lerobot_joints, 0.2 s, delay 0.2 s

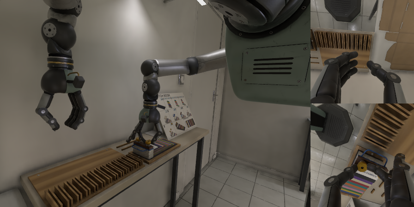R joints 80 11 -95 95 -83 -11 143, 456 7 908, 0 1 -100, 86 51 1, 19, tips 0 -19 144, 23 86 142, 0 18 146, -23 77 145. L joints 123 55 -128 112 -74 13 53, 485 334 1040, -1 0 -100, -1 100 0, 21, tips 0 20 144, 23 -19 147, 0 -19 147, -23 -18 146. Torso joints 804. Base. Camera 28 496 1166, 63 -77 -14, -77 -64 5
{"right_j1.pos": 80.1, "right_j2.pos": 11.2, "right_j3.pos": -95.4, "right_j4.pos": 95.3, "right_j5.pos": -83.1, "right_j6.pos": -10.6, "right_j7.pos": 143.2, "right_grip.pos": 15, "right_thumb_x.pos": 0.0, "right_thumb_y.pos": -19.2, "right_thumb_z.pos": 144.0, "right_index_x.pos": 23.0, "right_index_y.pos": 85.6, "right_index_z.pos": 142.2, "right_middle_x.pos": 0.0, "right_middle_y.pos": 17.6, "right_middle_z.pos": 145.9, "right_ring_x.pos": -23.0, "right_ring_y.pos": 77.4, "right_ring_z.pos": 145.0, "left_j1.pos": 122.9, "left_j2.pos": 55.0, "left_j3.pos": -128.4, "left_j4.pos": 111.7, "left_j5.pos": -73.6, "left_j6.pos": 13.3, "left_j7.pos": 53.1, "left_grip.pos": 17, "left_thumb_x.pos": 0.0, "left_thumb_y.pos": 20.2, "left_thumb_z.pos": 144.4, "left_index_x.pos": 23.0, "left_index_y.pos": -19.2, "left_index_z.pos": 146.6, "left_middle_x.pos": 0.0, "left_middle_y.pos": -19.0, "left_middle_z.pos": 146.6, "left_ring_x.pos": -23.0, "left_ring_y.pos": -18.5, "left_ring_z.pos": 146.2, "t1.pos": 803.5, "forward.pos": 0.0, "left.pos": 0.0, "turn_left.pos": 0.0}

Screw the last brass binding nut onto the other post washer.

{"right_j1.pos": 84.1, "right_j2.pos": 10.4, "right_j3.pos": -100.2, "right_j4.pos": 95.7, "right_j5.pos": -79.2, "right_j6.pos": -6.7, "right_j7.pos": 140.2, "right_grip.pos": 18, "right_thumb_x.pos": 0.0, "right_thumb_y.pos": -20.8, "right_thumb_z.pos": 144.3, "right_index_x.pos": 23.0, "right_index_y.pos": 87.6, "right_index_z.pos": 141.2, "right_middle_x.pos": 0.0, "right_middle_y.pos": 18.6, "right_middle_z.pos": 145.9, "right_ring_x.pos": -23.0, "right_ring_y.pos": 79.0, "right_ring_z.pos": 144.9, "left_j1.pos": 122.9, "left_j2.pos": 55.0, "left_j3.pos": -128.4, "left_j4.pos": 111.7, "left_j5.pos": -73.6, "left_j6.pos": 13.3, "left_j7.pos": 53.1, "left_grip.pos": 17, "left_thumb_x.pos": 0.0, "left_thumb_y.pos": 20.3, "left_thumb_z.pos": 144.3, "left_index_x.pos": 23.0, "left_index_y.pos": -19.3, "left_index_z.pos": 146.5, "left_middle_x.pos": 0.0, "left_middle_y.pos": -19.0, "left_middle_z.pos": 146.6, "left_ring_x.pos": -23.0, "left_ring_y.pos": -18.1, "left_ring_z.pos": 146.1, "t1.pos": 803.7, "forward.pos": 0.0, "left.pos": 0.0, "turn_left.pos": 0.0}
